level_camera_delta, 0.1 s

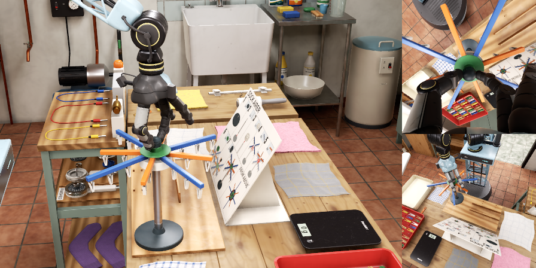R -120 602 1268, 0 100 0, 51 0 86, 24, tips 0 -25 176, 30 121 160, 0 23 177, -30 121 160. Camera 1714, 0 42 91, 100 0 0

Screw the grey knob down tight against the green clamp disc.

R500499500500502500484t500526488i500491507m500462481r500492506
